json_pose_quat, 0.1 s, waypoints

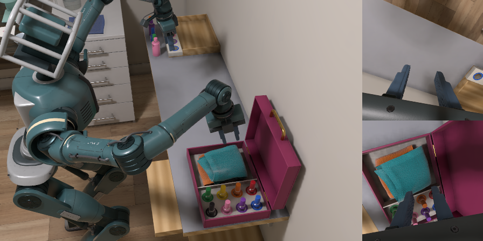R 589 -260 988, 26 1 -97, 97 -3 26, 32. L 461 219 1045, 14 0 -99, -17 99 -2, 44. Base. Camera 302 -1073 1910, 11 70 -70, 99 -16 -1
{"right": {"position": [0.589, -0.260, 0.988], "rotation": [0.088, 0.713, 0.689, 0.096], "gripper": 0.032}, "left": {"position": [0.461, 0.219, 1.045], "rotation": [0.068, -0.084, 0.994, -0.005], "gripper": 0.044}, "base": [0.000, 0.000, 0.000]}

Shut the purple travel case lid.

{"right": {"position": [0.591, -0.263, 0.994], "rotation": [0.080, 0.749, 0.649, 0.107]}, "left": {"position": [0.460, 0.219, 1.045], "rotation": [0.064, -0.084, 0.994, -0.004]}}
